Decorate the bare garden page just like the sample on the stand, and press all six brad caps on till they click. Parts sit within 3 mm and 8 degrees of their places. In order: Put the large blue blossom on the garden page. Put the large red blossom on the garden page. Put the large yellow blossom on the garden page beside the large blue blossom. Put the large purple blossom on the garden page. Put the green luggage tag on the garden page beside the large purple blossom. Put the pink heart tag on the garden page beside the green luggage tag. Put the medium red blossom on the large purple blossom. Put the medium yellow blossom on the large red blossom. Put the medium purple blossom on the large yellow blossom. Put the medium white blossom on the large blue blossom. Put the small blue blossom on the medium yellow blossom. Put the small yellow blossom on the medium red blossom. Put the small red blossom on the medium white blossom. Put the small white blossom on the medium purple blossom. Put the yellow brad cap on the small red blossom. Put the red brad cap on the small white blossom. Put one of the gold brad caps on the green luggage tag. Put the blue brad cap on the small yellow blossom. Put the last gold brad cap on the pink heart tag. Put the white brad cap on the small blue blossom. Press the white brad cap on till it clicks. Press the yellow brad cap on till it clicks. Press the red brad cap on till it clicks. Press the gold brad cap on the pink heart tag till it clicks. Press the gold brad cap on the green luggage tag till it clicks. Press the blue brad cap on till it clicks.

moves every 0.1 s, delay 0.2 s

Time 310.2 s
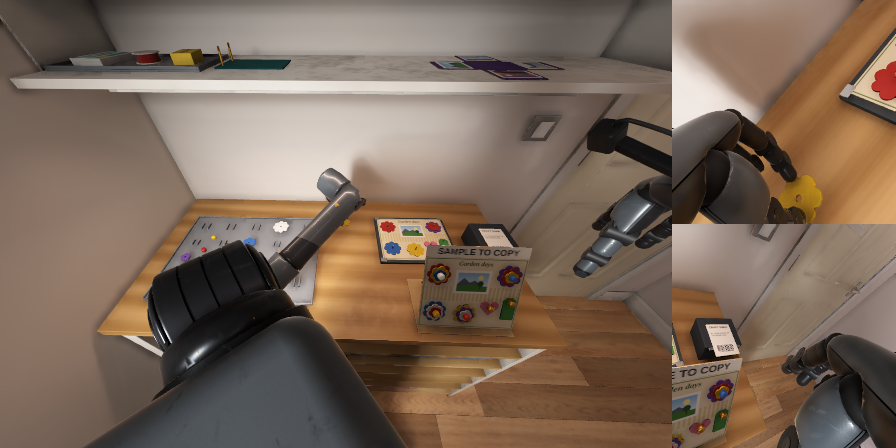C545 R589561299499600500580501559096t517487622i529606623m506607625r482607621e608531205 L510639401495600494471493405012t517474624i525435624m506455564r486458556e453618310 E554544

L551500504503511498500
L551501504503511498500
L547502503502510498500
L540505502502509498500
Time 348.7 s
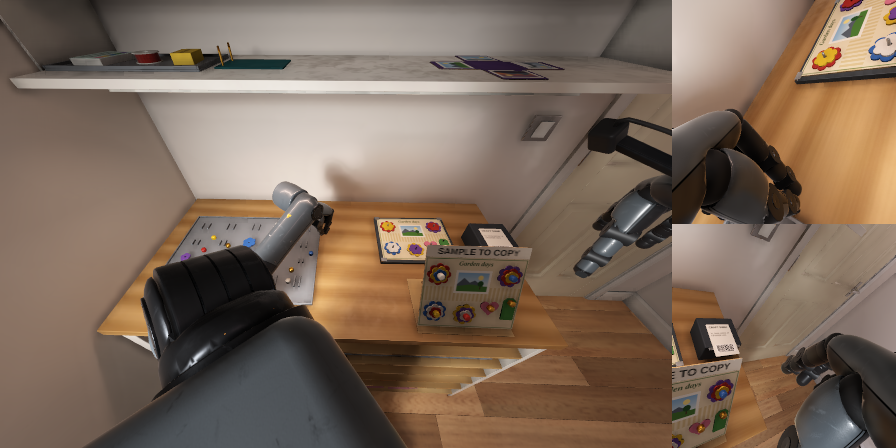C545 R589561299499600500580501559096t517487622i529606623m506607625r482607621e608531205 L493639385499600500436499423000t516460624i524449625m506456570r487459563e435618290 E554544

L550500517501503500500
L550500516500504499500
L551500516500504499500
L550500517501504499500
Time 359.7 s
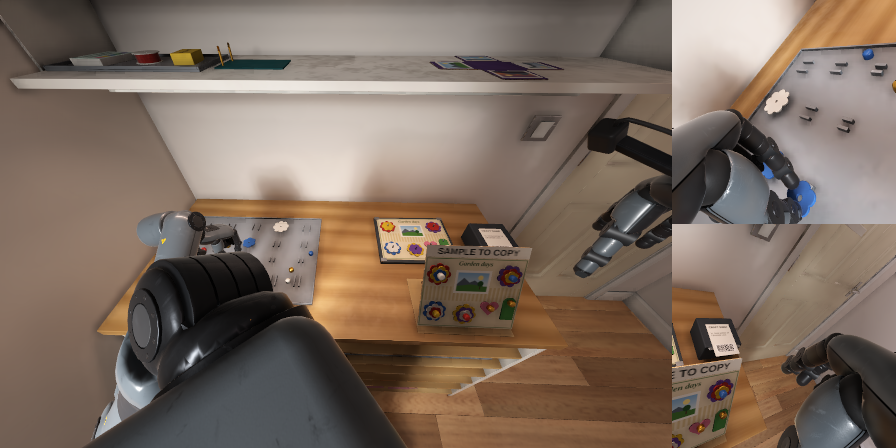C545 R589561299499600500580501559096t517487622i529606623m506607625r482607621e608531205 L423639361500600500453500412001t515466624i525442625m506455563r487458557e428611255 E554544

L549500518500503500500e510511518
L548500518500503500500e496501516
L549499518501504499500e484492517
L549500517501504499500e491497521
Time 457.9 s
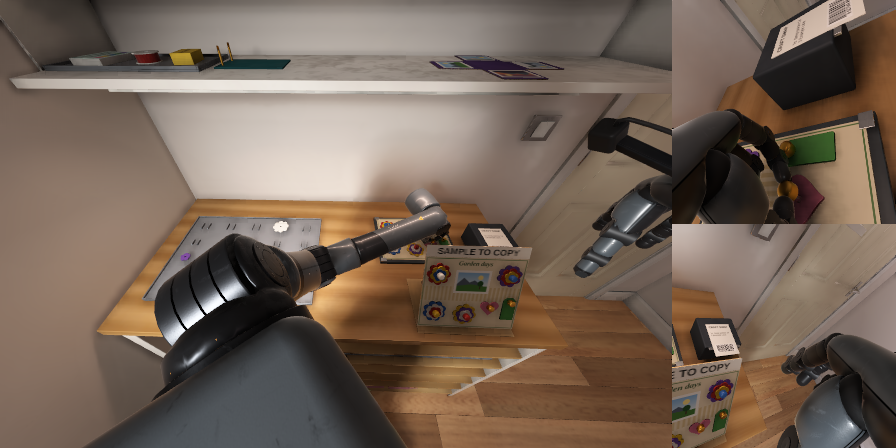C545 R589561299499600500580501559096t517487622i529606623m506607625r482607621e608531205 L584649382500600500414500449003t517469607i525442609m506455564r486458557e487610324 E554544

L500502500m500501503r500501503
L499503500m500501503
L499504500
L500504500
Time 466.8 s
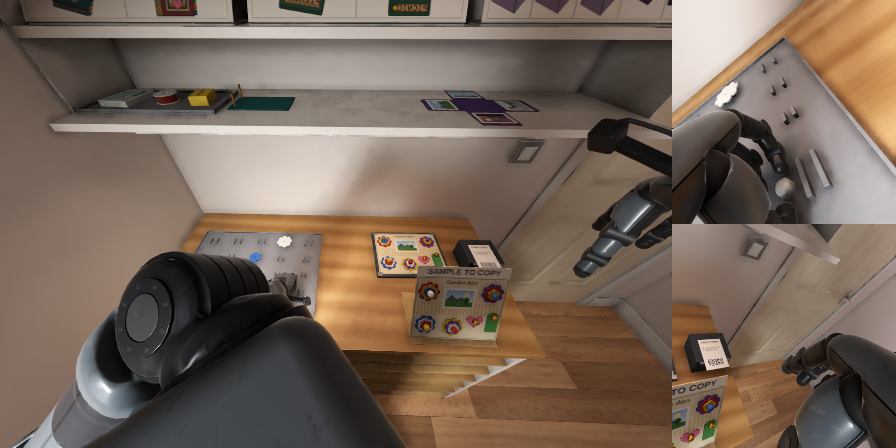C545 R589561299499600500580501559096t517487622i529606623m506607625r482607621e608531205 L463678344500600500505500400013t517474607i526433608m506457574r487460567e418599247 E554544

Lt500500501
Lt501498501i500502501
Lt500495500i499505500
hold
L500501500i500505500
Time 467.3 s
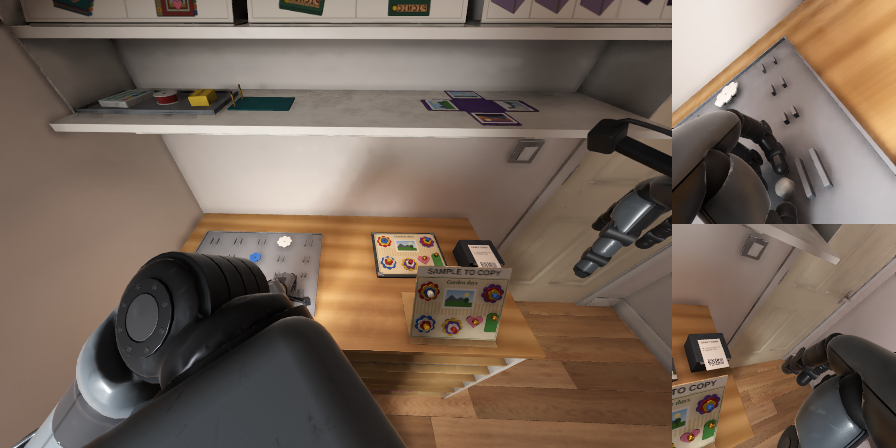C545 R589561299499600500580501559096t517487622i529606623m506607625r482607621e608531205 L463678344501600501505501400012t517474608i526434609m506457574r487460567e418599247 E554544

Li499505500
Lt500499500
Lt500498500i499505500
Lt501501499i500501499
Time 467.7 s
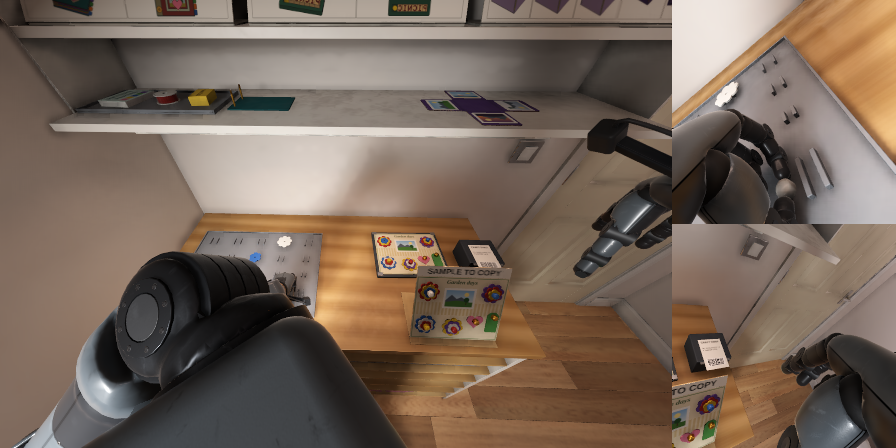C545 R589561299499600500580501559096t517487622i529606623m506607625r482607621e608531205 L463678344501600501505501400004t517469607i525440609m506457574r487460567e418599247 E554544

Lt501498499i500503498m500500498r500500498
Lm500500497r500500497
L500500500t501496499i500504499m500500497
L500497500t500496499m500500497r500500497
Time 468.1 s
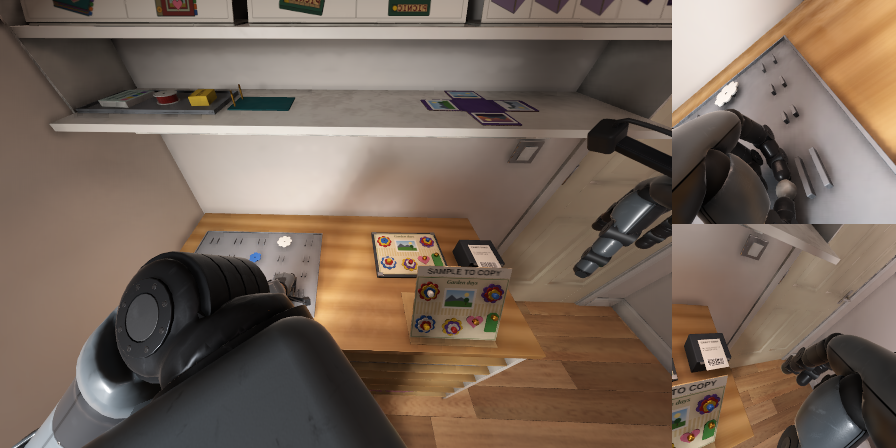C545 R589561299499600500580501559096t517487622i529606623m506607625r482607621e608531205 L463678344501600501505501400004t517470607i525441608m506457573r487460565e418599247 E554544

L500493501m500500497r500500497
L502486502500501500500t501495498i500504498m500500497
L505479503500502500500t501495499m500500497r500500497
L515475510500505500500i500505498m500500497
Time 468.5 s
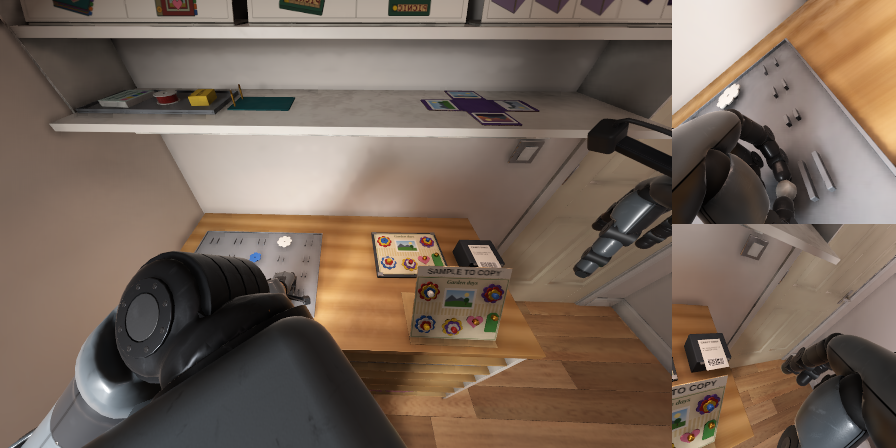C545 R589561299499600500580501559096t517487622i529606623m506607625r482607621e608531205 L463676344501600501505500400003t517469607i525442609m506456569r487460562e418599247 E554544

L526475519500508500500
L536483526500509500500m500500497r500499498e496513541
L542492529499509500500
L543498530499510500500
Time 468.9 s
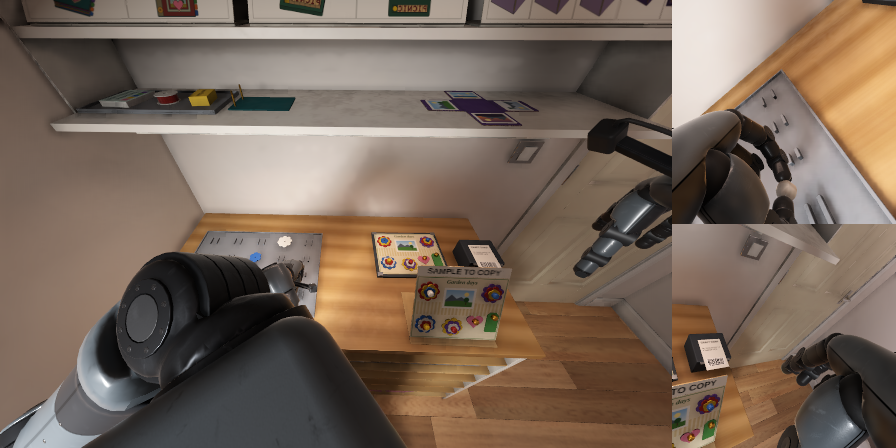C545 R589561299499600500580501559096t517487622i529606623m506607625r482607621e609531206 L472666350501600501496501400003t517469607i525442609m506456566r487460559e415598254 E554544

L544499530500510500500m500499499r500499499
L544499529500510500500
L544499529500510499500
L543500529500510499500e521511544
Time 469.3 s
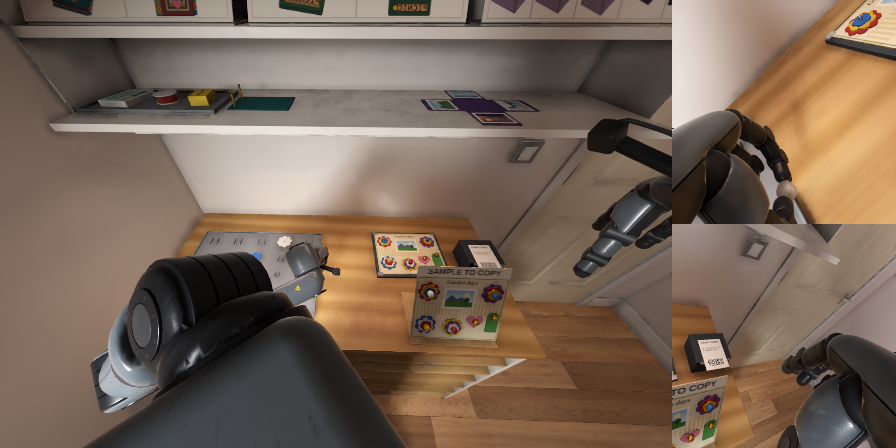C545 R589561299499600500580501559096t517487622i529606623m506607625r482607621e608531205 L490665363500600500481500402003t517469607i525442609m506456564r487458557e419607274 E554544

L544500529500510499500e523508544
L544500530500510499500
L544499529501510499500
L543499528501510500500
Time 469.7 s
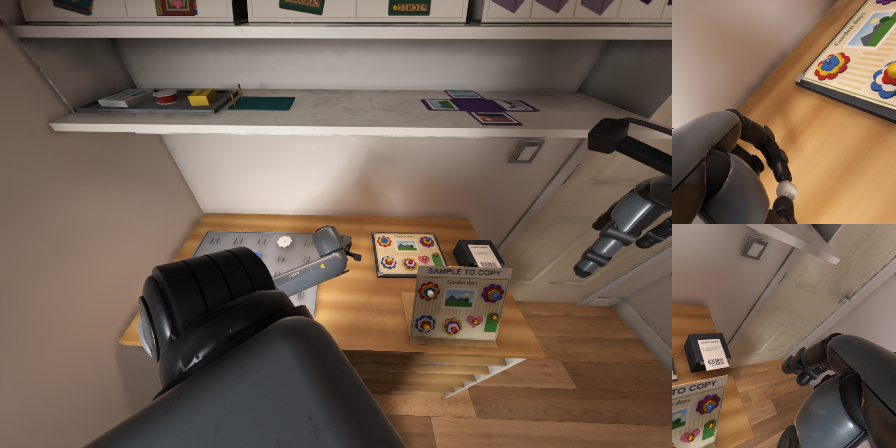C545 R589561299499600500580501559096t517487622i529606623m506607625r482607621e608531205 L510664376500600500467500406003t517469607i525442609m506455564r487458557e428612294 E554544

L543500529500510500500
L545500529500510499500
L543500528500509499500
L541501527500509499500
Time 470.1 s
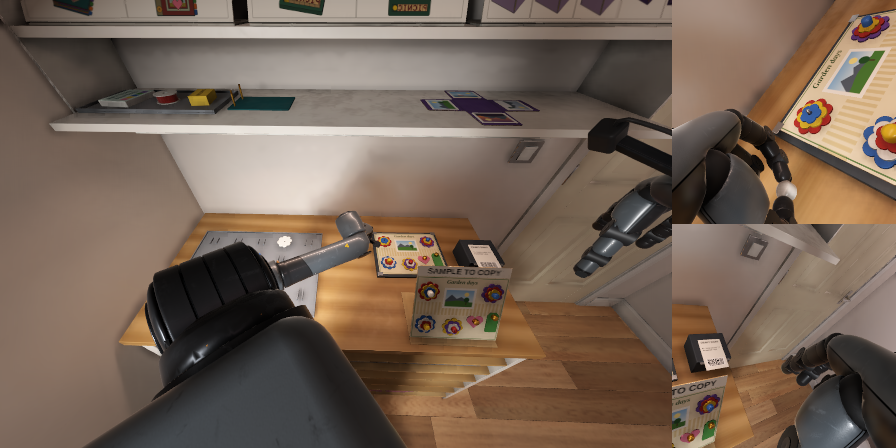C545 R589561299499600500580501559096t517487622i529606623m506607625r482607621e608531205 L528664389500600500453500412003t517469607i525442609m506455564r487458557e443614311 E554544

L539503525501509499500
L530507518501507499500
L520510511501505499500
L509508505
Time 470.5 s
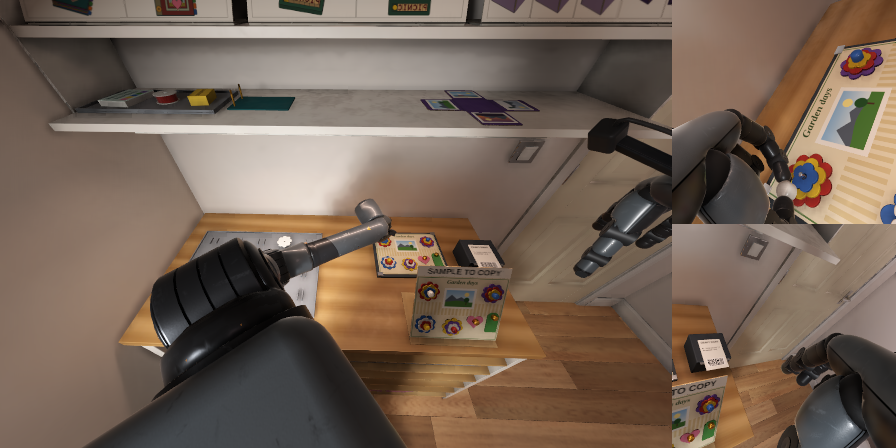C545 R589561299499600500580501559096t517487622i529606623m506607625r482607621e608531205 L545665401500600500442500419003t517469607i525442609m506455564r487458557e460611323 E554544

hold
L499500499500500500500
hold
L500500500
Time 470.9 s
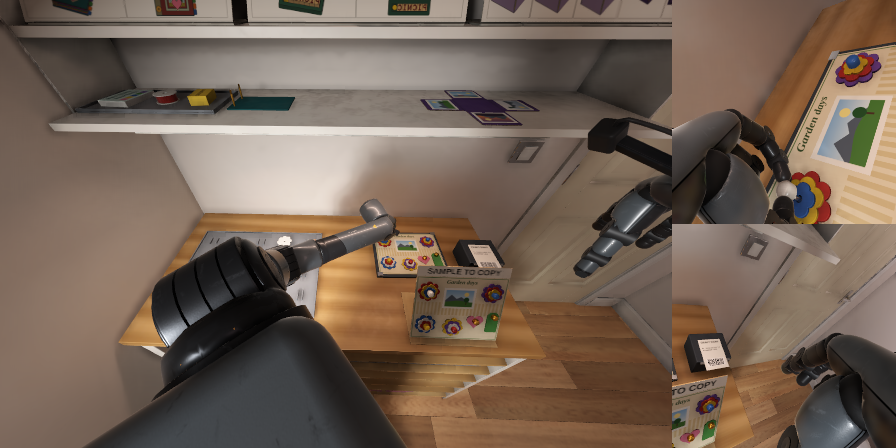C545 R589561299499600500580501559096t517487622i529606623m506607625r482607621e608531205 L549667403500600501439501420003t517469607i525442609m506455564r487458557e466611325 E554544

hold
L500503501
L500505501
L501505501
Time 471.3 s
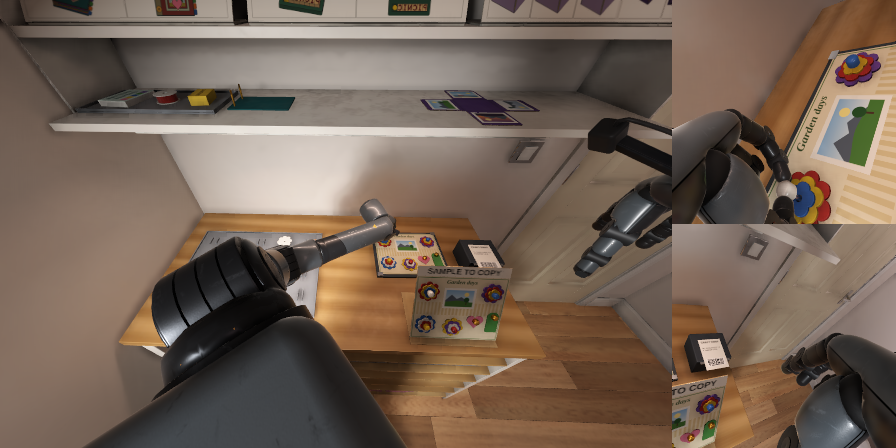C545 R589561299499600500580501559096t517487622i529606623m506607625r482607621e608531205 L549668403500600500439500420003t517469607i525442609m506455564r487458557e466611325 E554544

L501504501
L500504501
L500504500
L500504500
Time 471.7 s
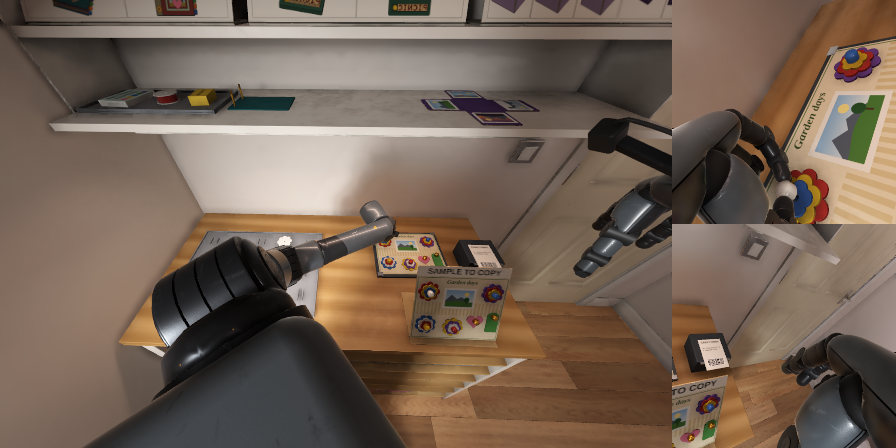C545 R589561299499600500580501559096t517487622i529606623m506607625r482607621e608531205 L549670404500600500439500420003t517469607i525442609m506455564r487458557e467611325 E554544

L500504500
L500503499
hold
hold
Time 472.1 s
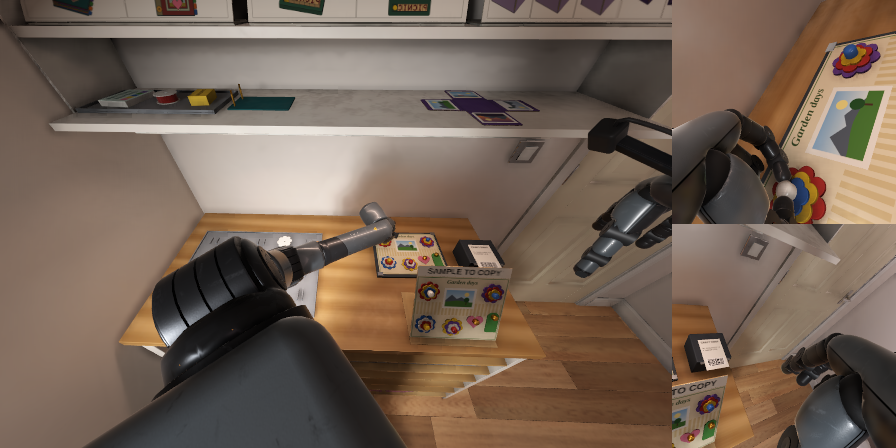C545 R589561299499600500580501559096t517487622i529606623m506607625r482607621e608531205 L549672404500600500439500420003t517469607i525442609m506455564r487458557e468611325 E554544

hold
Lt501498499i500502499
Lt501500500i500501500
Lt500501500i500499500
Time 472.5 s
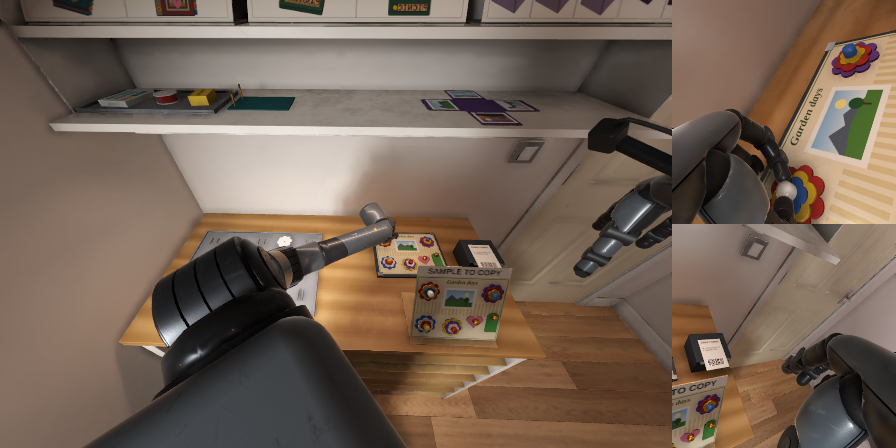C545 R589561299499600500580501559096t517487622i529606623m506607625r482607621e608531205 L549672404500600500439501420003t517469607i525442609m506455564r487458557e468611325 E554544

Lt500502500i500498500
Lt500502500i500498500
Lt500503500i500497500
Lt500504500i500494500m500501504r500501503
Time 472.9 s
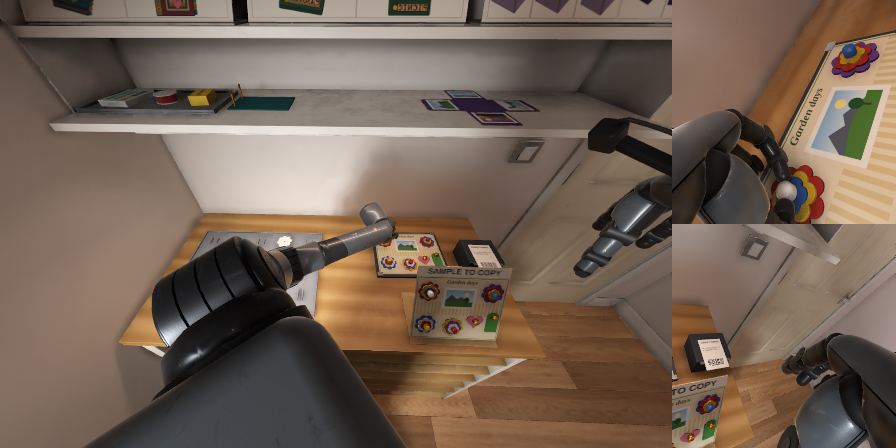C545 R589561299499600500580501559096t517487622i529606623m506607625r482607621e608531205 L549672404500600500439501420006t516471608i525440609m506455564r487458557e468611325 E554544

Lt501502500m500501507r500502506
Lt501500500m500501508r500502506
Lm500500506r500501506
L500498500m500499504r500500504
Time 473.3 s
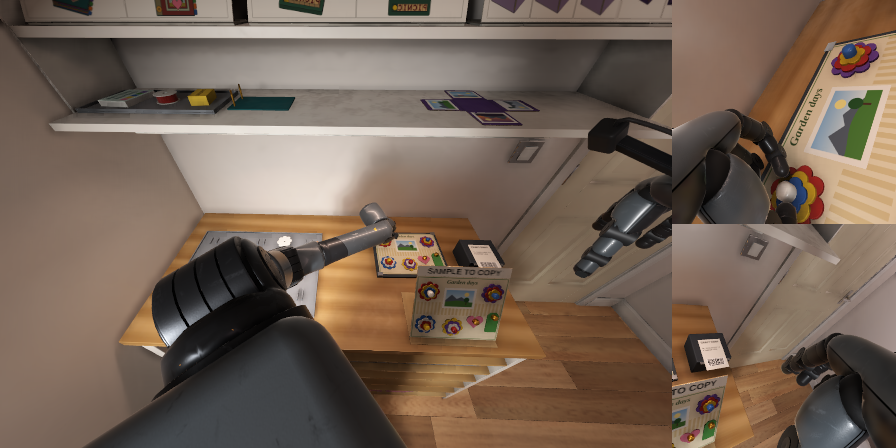C545 R589561299499600500580501559096t517487622i529606623m506607625r482607621e608531205 L549672404500600500439501420012t517474608i526435609m506457569r487460561e468611325 E554544

L500495500m500499503
L499490500
L499483500m500500501
L499477501
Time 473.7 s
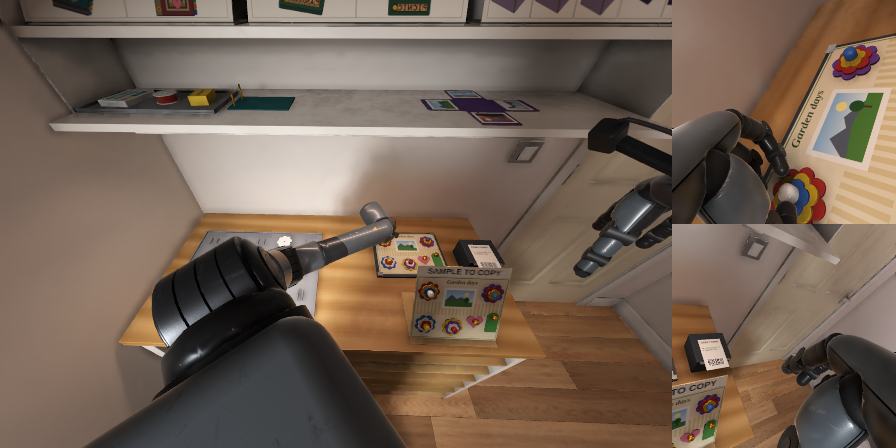C545 R589561299499600500580501559096t517487622i529606623m506607625r482607621e608531205 L549670404500600500439500420011t517473608i526434609m506456574r487460566e468611325 E554544

L499474501
L499480500
L499490500
hold
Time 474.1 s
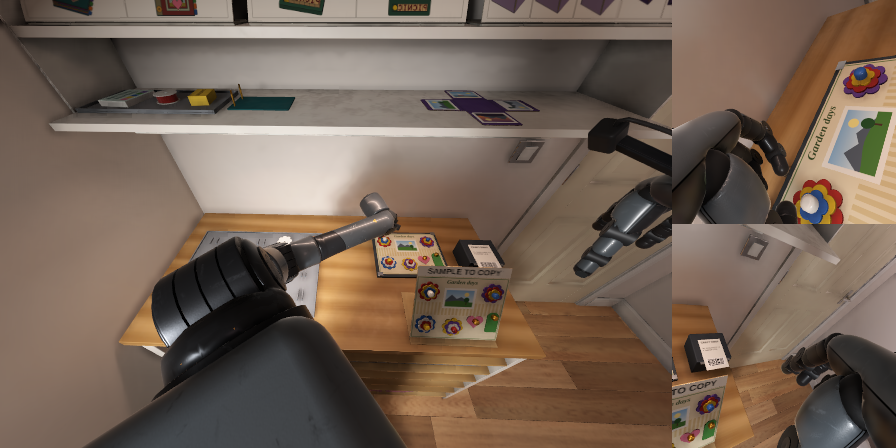C545 R589561299499600500580501559096t517487622i529606623m506607625r482607621e608531205 L549661404500600501439501420011t517473608i526434609m506456575r487460566e465610326 E554544

hold
hold
Lt513493503i501492503m500500505r500500502
L500499500t534478501i503464508m500489531r500501516
Lt546459490i506441500m500446550r499475546
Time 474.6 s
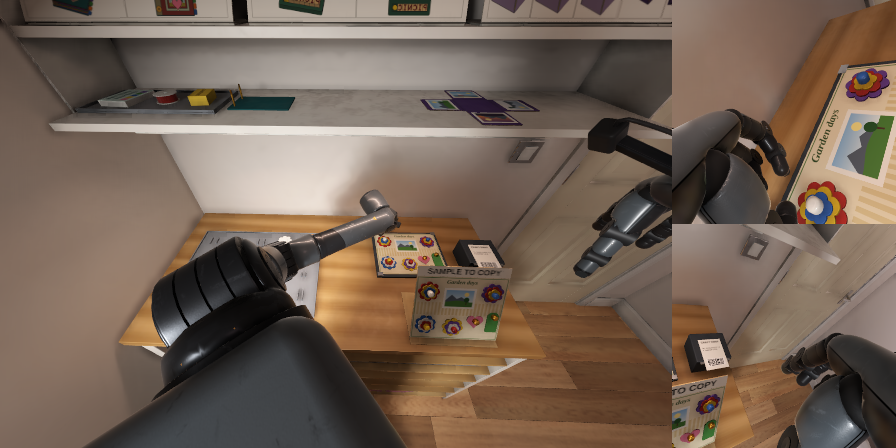C545 R589561299499600500580501559096t517487622i529606623m506607625r482607621e608531205 L549659404500600500439500420011t518473608i526434610m506456575r487460566e464609326 E554544

Lt536446475i506440486m500403527r494424546
Lt506444466m500404493r492403516
L500500500t491461474r493421483
Lt490482488i501494495m500489492r497472486
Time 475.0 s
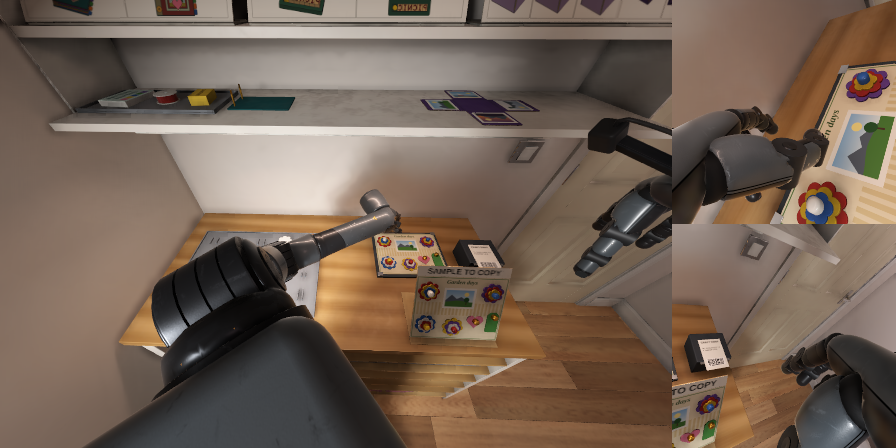C545 R589561299499600500580501559096t517487622i529606623m506607625r482607621e608531205 L549659404500600500439500420033t571426594i532370607m506383624r484413621e464609327 E554544

Lt496499501i499507507m500509506r499494495
Lt497515510i496536524m500542519r503524514
Lt489529512i493570527m500585502r506567512
Lt477540507i492576514m500589466r508591478
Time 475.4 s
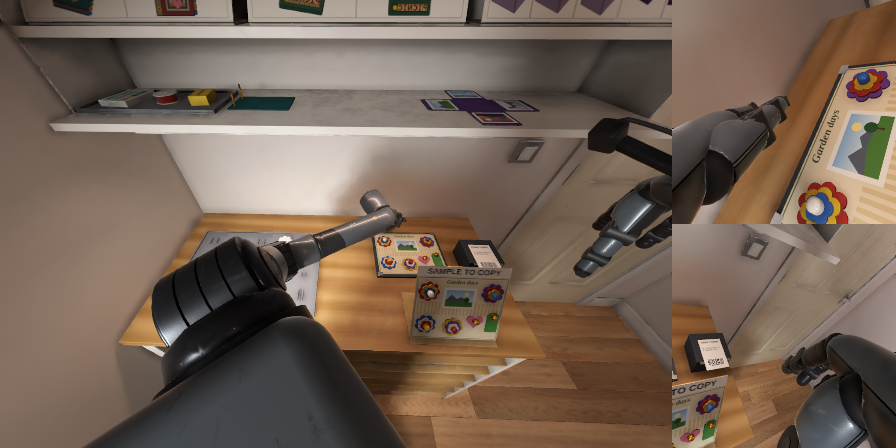C545 R589561299499600500580501559096t517487622i529606623m506607625r482607621e608531205 L549659404500600500439500420021t560400578i532366605m506359612r479363604e464609327 E554544

Lt467543496i495557500m500558452r505570453
Lt476529494m500519465r502530454
Lt488515496i499511497r500505478
Lt491504495i500497501m500501496r500500492
